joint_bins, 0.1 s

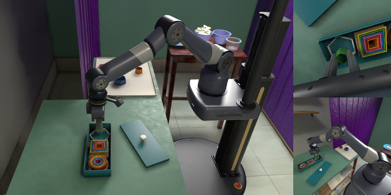R joints -25 65 44 0 71 26, 629 262 61, 0 -1 -100, 1 100 -1, 25. Torso joints 486. Base. Camera 581 1075 754, -14 -82 -56, -99 13 6

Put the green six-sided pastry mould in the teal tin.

128 129 127 128 127 128 36 128 128 128 128
